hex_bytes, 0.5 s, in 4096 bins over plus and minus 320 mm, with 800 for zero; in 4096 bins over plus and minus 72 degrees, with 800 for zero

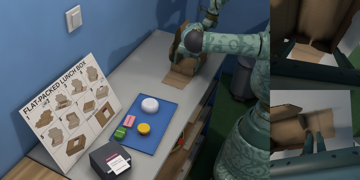R 388 862 1502, -21 98 2, 51 9 85, 10. L 266 911 1289, -9 100 4, 90 10 -43, 105. Base. Camera 971, 0 64 77, 100 0 0

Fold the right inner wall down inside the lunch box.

7ECA0585186070C810FFF7B47FA8017D19947E30F9800800800
